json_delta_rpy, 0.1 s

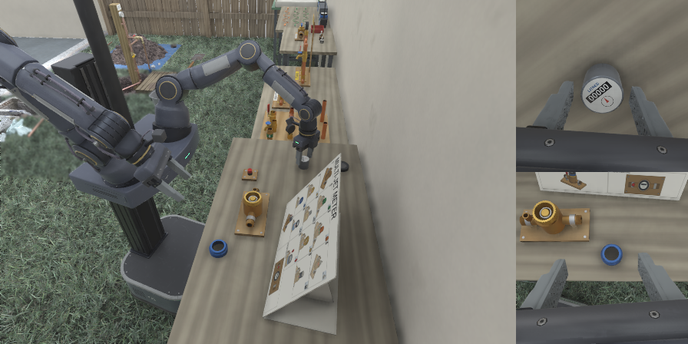R 395 -255 1116, 58 21 -79, 33 -94 0, 74. L 613 256 895, -1 0 -100, 42 91 0, 59. Base. Camera 811 -722 1673, -29 70 -66, 93 37 -1

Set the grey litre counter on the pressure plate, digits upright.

{"left": {"position": {"x": 0.0, "y": 0.1, "z": -1.4}, "rotation": {"roll": -0.1, "pitch": -0.2, "yaw": 0.0}, "grip": 0.34}}
